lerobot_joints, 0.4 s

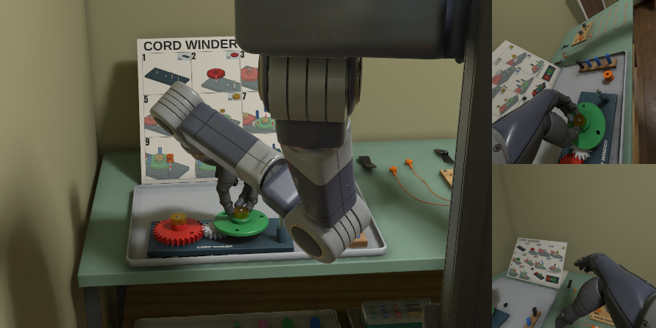R joints -4 33 -1 100 37 -73 12, 567 -12 1089, 16 68 -72, 92 15 35, 96, tips 15 -12 123, 21 106 124, 4 106 125, -13 107 122, -28 104 102. L joints 0 33 53 87 12 -103 -81, 474 360 867, 1 0 -100, -82 57 -1, 13, tips 10 -33 123, 23 -65 126, 6 -58 123, -10 -43 56, -22 -42 51. Torso joints 612. Base. Camera -781 149 1499, 91 14 -40, 15 -99 -1
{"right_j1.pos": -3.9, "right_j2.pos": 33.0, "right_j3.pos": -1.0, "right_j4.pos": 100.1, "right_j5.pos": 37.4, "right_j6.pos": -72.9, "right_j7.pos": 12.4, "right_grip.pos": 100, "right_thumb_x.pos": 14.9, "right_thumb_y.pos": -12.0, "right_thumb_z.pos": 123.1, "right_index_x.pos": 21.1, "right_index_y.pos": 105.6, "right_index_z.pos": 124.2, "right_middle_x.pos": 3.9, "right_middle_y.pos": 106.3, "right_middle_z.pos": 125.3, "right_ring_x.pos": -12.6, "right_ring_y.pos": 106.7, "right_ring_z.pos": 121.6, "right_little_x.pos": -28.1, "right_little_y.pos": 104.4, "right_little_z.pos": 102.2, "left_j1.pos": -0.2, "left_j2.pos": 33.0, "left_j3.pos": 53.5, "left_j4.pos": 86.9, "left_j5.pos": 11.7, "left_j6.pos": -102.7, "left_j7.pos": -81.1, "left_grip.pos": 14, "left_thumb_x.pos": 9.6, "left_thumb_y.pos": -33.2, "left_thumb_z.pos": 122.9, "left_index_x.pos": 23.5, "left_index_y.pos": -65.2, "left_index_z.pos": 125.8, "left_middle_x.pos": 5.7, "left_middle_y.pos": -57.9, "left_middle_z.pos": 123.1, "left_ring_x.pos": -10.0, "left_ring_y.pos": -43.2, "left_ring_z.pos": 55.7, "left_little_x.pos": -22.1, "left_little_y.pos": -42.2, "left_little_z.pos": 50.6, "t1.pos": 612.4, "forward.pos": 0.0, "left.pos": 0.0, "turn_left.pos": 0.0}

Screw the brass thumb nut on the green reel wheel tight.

{"right_j1.pos": -3.9, "right_j2.pos": 33.1, "right_j3.pos": -0.9, "right_j4.pos": 99.9, "right_j5.pos": 37.5, "right_j6.pos": -72.9, "right_j7.pos": 12.4, "right_grip.pos": 100, "right_thumb_x.pos": 14.9, "right_thumb_y.pos": -12.0, "right_thumb_z.pos": 123.1, "right_index_x.pos": 21.1, "right_index_y.pos": 105.6, "right_index_z.pos": 124.3, "right_middle_x.pos": 3.9, "right_middle_y.pos": 106.3, "right_middle_z.pos": 125.3, "right_ring_x.pos": -12.6, "right_ring_y.pos": 106.7, "right_ring_z.pos": 121.6, "right_little_x.pos": -28.1, "right_little_y.pos": 104.3, "right_little_z.pos": 102.2, "left_j1.pos": -0.4, "left_j2.pos": 32.9, "left_j3.pos": 53.5, "left_j4.pos": 87.0, "left_j5.pos": 11.6, "left_j6.pos": -102.8, "left_j7.pos": -80.8, "left_grip.pos": 25, "left_thumb_x.pos": 10.0, "left_thumb_y.pos": -27.1, "left_thumb_z.pos": 123.1, "left_index_x.pos": 23.6, "left_index_y.pos": -71.3, "left_index_z.pos": 126.1, "left_middle_x.pos": 5.6, "left_middle_y.pos": -63.3, "left_middle_z.pos": 123.3, "left_ring_x.pos": -10.0, "left_ring_y.pos": -42.8, "left_ring_z.pos": 55.8, "left_little_x.pos": -21.4, "left_little_y.pos": -41.3, "left_little_z.pos": 51.2, "t1.pos": 612.5, "forward.pos": 0.1, "left.pos": 0.1, "turn_left.pos": 0.0}
